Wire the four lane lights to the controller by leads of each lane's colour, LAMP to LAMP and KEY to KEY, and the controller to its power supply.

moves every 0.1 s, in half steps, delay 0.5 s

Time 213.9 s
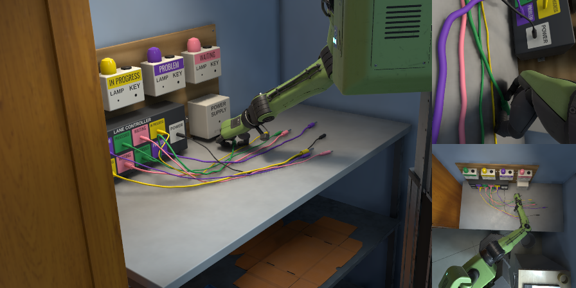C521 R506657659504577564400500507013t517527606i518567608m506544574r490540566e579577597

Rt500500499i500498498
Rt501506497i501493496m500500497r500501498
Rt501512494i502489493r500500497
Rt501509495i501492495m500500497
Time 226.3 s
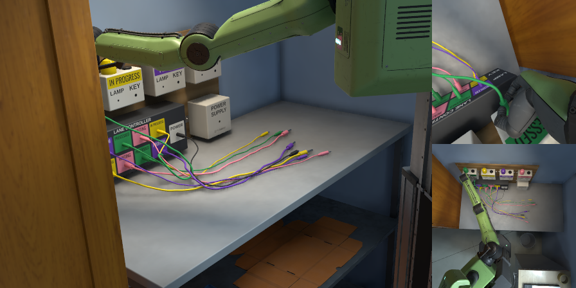C521 R410602588491564576459567439002t521534606i519557608m507545562r489543555e490555552

R504480476t500496500i500504499
R500472466497500500500t498493501i499508500m500499505r500498504
R498466463496498501500t497497500m500499506r500497506
R496466464t496498500i499504500r500498507
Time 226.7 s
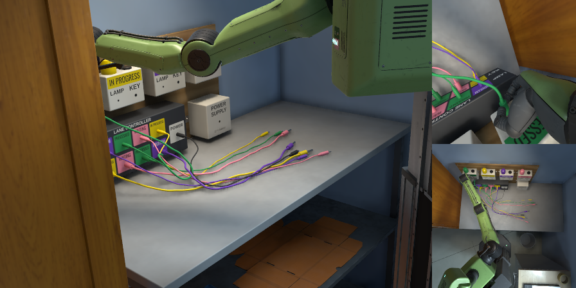C521 R410601588491564577458568439003t522533606i519558608m507545562r490543555e491558552

R497472471497500503500m500500506r500499506
R498484486498500501500m500500506r500500505
hold
R500500500m500500503r500500502
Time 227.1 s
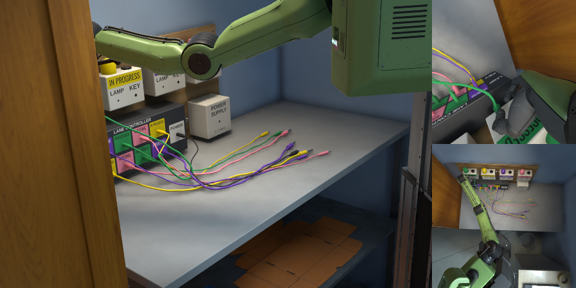C521 R410597583491565576458566438012t521527607i518565608m507544565r490542557e491560551

hold
Rt500504500i500497500
Rt500506498i501495498m500500499r500500499
Rt500503500i500497500m499500500r500499500
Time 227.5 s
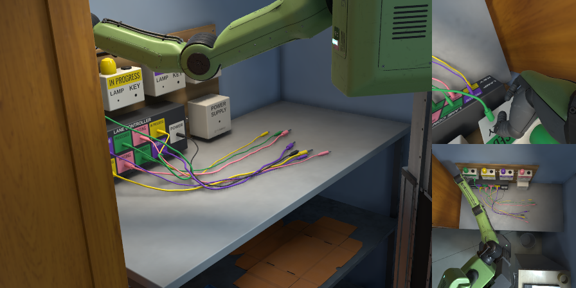C521 R409592578490566575457565437014t518526607i517567608m507544572r490540565e490559548

Rt500506498i501494498m500500499r500500499
R501502502t500499501i500501501m500500501r500500501
R505512509501504502500t500503499i501496499m500500499r500500499
R511524519502508506500t500497501i500503501m500500501r500500501
R515530524504508507500
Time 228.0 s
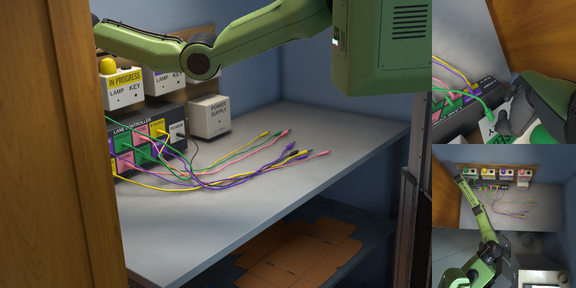C521 R409592578490566575458565437008t518530606i518564607m507544574r490540566e490559548

R516530526505508506500i499503501
R512528524504506505500
R511526519503506503500
R507516512
